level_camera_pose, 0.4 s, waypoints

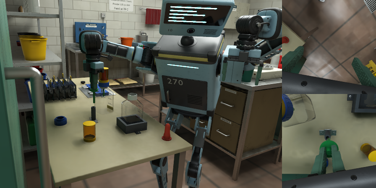R -216 291 1064, 1 100 0, 67 -1 -74, 13. L 399 190 876, 0 100 0, 89 0 -45, 110. Base. Camera 472, 1 29 96, 100 -4 0
R446573516501600500567499426013 L600548469500600500589500455110 B500500500

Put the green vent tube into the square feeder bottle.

R462558511500600501567500426009
